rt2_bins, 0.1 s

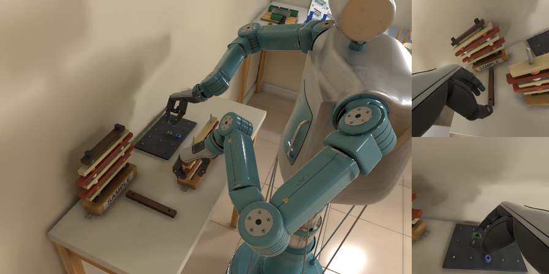R 533 -133 128, 31 40 -86, 79 -61 0, 6, tips 15 30 124, 16 60 126, 7 44 68. L 421 142 153, 1 -5 -100, -98 -18 0, 34, tips 15 -22 124, 21 -71 125, 4 -71 125. Camera 353 841 892, 4 -76 -65, -99 -10 6

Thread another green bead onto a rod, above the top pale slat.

0 119 140 139 128 128 128 255 129 129 128 128 128 128 128 128 128 126 142 118 130 128 139 165 128 128 128 128 128 128 128 128 128
